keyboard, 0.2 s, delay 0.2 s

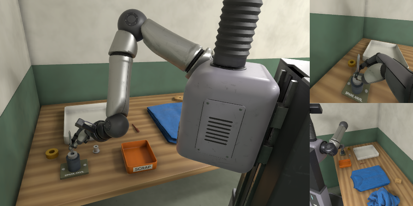R -245 420 527, -66 72 -23, -33 0 94, 1, tips 14 30 104, 14 49 105, 5 38 53, -8 36 47. Base. Camera 526, 3 43 90, 100 -7 0

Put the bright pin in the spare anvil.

> f2 x1
